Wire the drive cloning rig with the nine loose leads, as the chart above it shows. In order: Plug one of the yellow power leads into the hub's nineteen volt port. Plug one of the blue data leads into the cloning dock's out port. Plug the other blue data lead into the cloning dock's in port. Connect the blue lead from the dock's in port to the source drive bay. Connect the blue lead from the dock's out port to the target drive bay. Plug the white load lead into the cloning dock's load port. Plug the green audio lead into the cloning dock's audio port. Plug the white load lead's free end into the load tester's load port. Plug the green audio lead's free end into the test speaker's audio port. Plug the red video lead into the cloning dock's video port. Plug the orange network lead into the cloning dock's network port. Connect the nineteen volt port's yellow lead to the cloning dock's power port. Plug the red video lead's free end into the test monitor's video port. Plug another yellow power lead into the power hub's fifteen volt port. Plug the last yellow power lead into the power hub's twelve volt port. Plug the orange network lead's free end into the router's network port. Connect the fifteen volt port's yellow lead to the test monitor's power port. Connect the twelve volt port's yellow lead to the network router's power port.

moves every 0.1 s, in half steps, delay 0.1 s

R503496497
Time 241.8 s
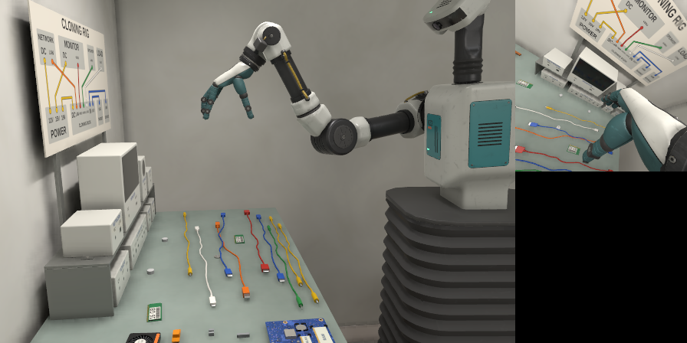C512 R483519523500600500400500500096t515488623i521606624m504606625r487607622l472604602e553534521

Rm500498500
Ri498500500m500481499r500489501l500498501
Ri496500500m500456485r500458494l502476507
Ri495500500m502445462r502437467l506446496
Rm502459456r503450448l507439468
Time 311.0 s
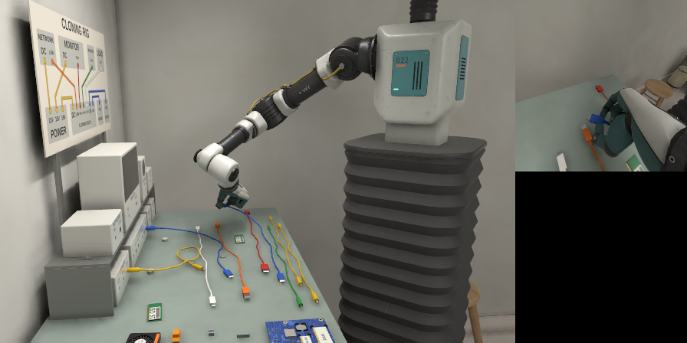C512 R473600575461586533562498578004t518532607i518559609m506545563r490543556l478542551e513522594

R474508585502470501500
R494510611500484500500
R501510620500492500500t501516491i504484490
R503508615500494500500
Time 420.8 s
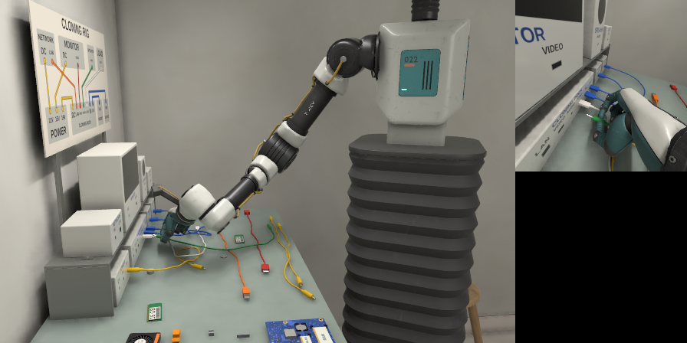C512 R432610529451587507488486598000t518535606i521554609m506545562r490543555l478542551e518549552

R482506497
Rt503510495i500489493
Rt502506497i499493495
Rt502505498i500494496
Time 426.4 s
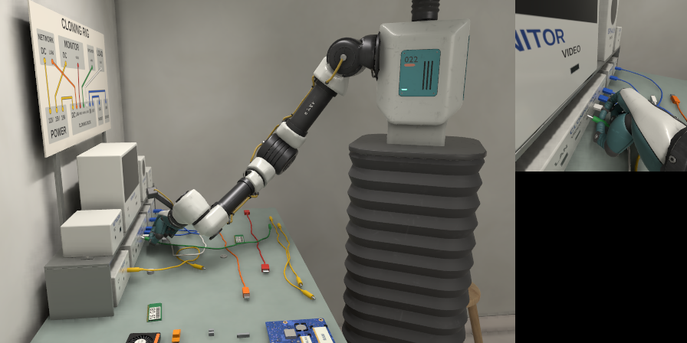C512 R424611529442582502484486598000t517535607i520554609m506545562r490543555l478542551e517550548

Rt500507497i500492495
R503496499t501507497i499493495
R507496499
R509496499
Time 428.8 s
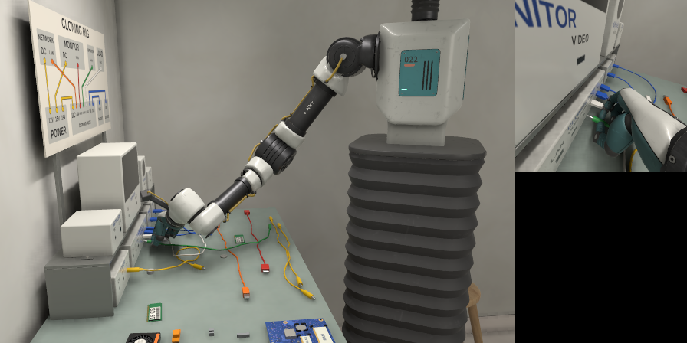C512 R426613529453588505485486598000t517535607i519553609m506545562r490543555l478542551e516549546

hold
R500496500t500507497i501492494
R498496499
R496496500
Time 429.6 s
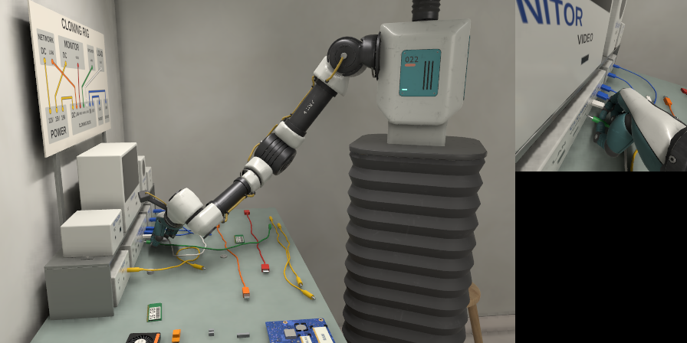C512 R425613529453588506485486598000t516534607i519553608m506545562r490543555l478542551e515549544

R500498500500500500500t501511495i502489492
Rt502514493i501489493
hold
hold
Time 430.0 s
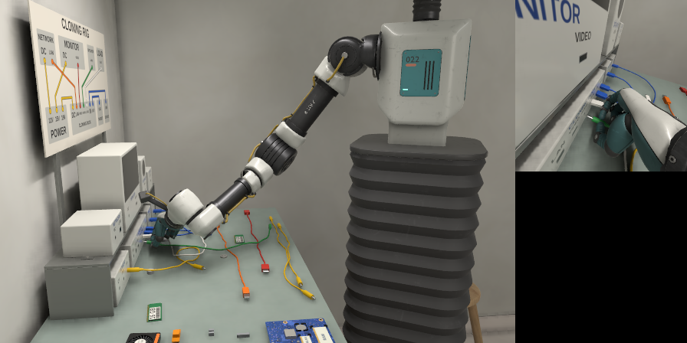C512 R426613529453588506486486598000t517534607i520552608m506545562r490543555l478542551e515549543

hold
hold
hold
Rt503515491i502488491
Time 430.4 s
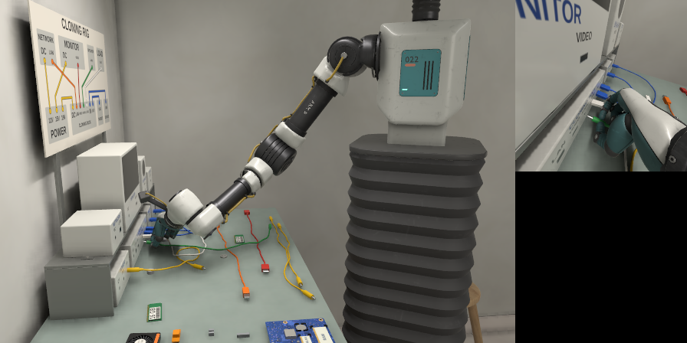C512 R426613529453588506486486598000t517534607i520552608m506545562r490543555l478542551e515549544

R496494500497498501500t503516491
R497492501498496504500
R500490500497496507500
R500490500498496510500
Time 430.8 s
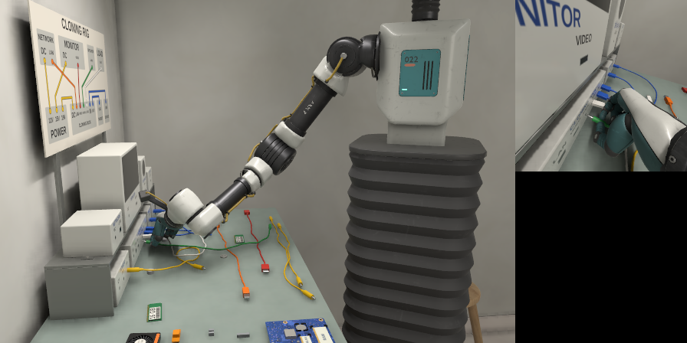C512 R425613529452587505485486598000t517535607i519553608m506545562r490543555l478542551e515549544

R498488499498496510500
R498488499498496510500
R498488499498498510500
R498490499498498510500
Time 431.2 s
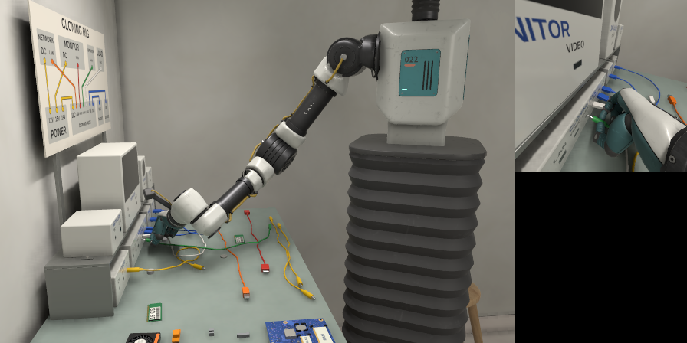C512 R425612529446584502484487598000t517534607i519553608m506545562r490543555l478542551e516549547

R501490498499498508500
R503494499t501512494i502489493
Rt501508496i502493495
Rt501507497
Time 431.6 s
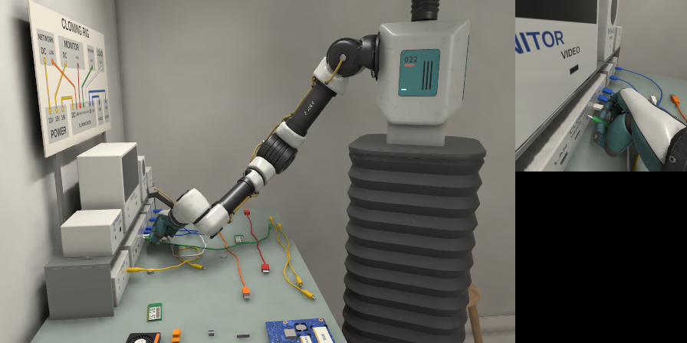C512 R424611529443582501483487598000t517535607i520553608m506545562r490543555l478542551e517550549

Ri500493495
hold
hold
hold
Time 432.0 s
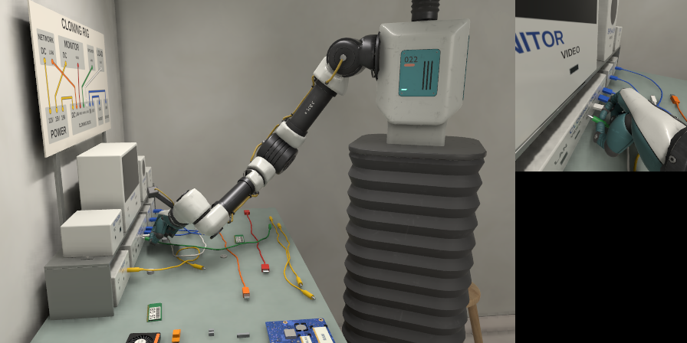C512 R424611529443582501483487598000t517534607i519553608m506545562r490543555l478542551e517550549

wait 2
R504496500
R506496501
R508496501
R507496499
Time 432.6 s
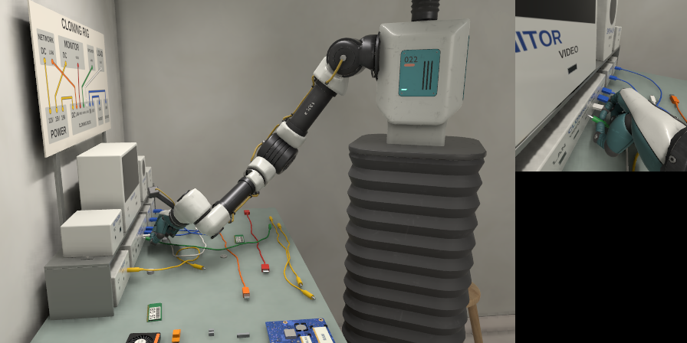C512 R425611529443582501483487598000t517534607i519553608m506545562r490543555l478542551e517550549

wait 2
R503498499
hold
R503496499
hold
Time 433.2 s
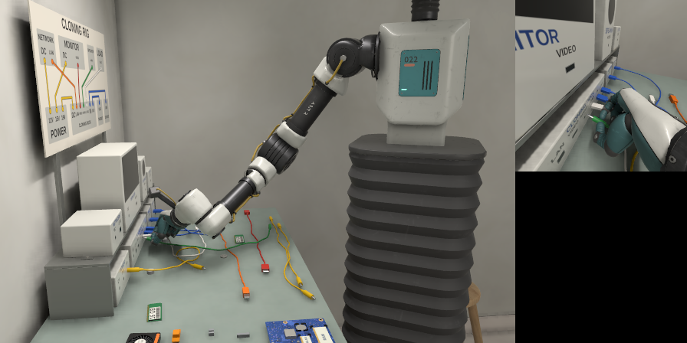C512 R425611529443582501483487598000t517534607i519554608m506545562r490543555l478542551e518550550

hold
Rt500507497
hold
hold
hold
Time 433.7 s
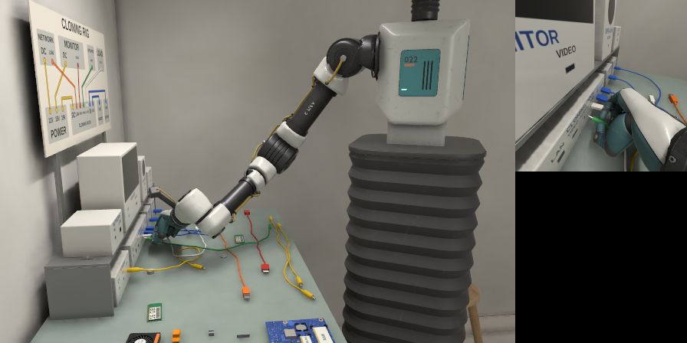C512 R425611529443582501483487598000t517534607i519554608m506545562r490543555l478542551e518550550

hold
R503498499502500496500
R502498496504500491500
R502498496503502488500
R501498494503502488500
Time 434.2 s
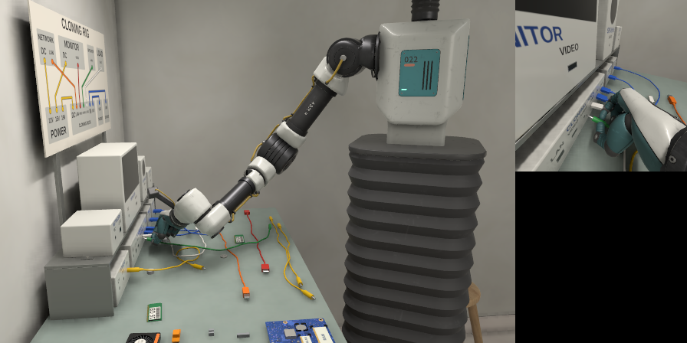C512 R426611529446584502483486598000t517534607i519554608m506545562r490543555l478542551e517550549

R502498496503502488500
R500498496502502490500t499507497i502492494
R496498498
R494498498502500496500
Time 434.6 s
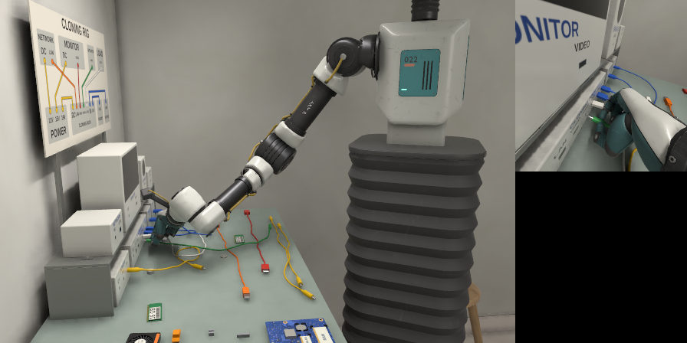C512 R426611528452588504483486598000t516534607i519554608m506545562r490543555l478542551e516549546

R493496497
R494496498
R496496498
hold
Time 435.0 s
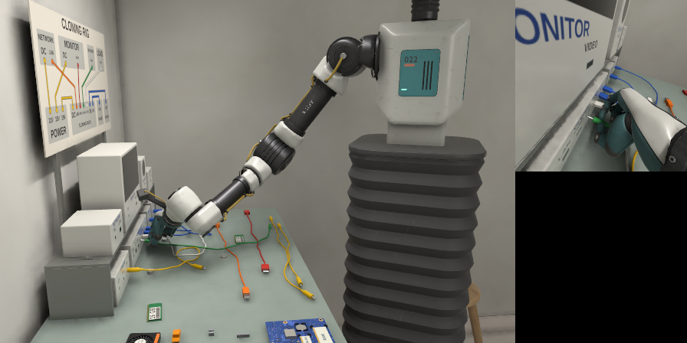C512 R424612528453588505483486598000t515534607i520553608m506545562r490543555l478542551e515549544

Rt502507497
hold
hold
R500494500498500504500t502508496i501491493
